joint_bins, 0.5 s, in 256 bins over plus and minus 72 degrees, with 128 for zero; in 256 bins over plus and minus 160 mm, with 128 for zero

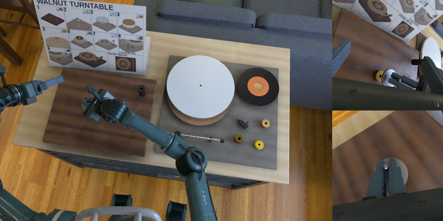R joints 77 -12 -65 65 -116 59 2, 519 263 124, 28 71 -65, 93 -38 -1, 6. L joints 53 66 -18 95 -90 76 31, 545 379 214, 67 -42 -61, -1 -82 57, 110. Torso joints 335. Base. Camera 195 -79 1137, 31 4 -95, 14 -99 0

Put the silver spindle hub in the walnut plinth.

125 127 126 125 127 124 126 0 128 128 128 128 128 128 128 255 128 128 128 128
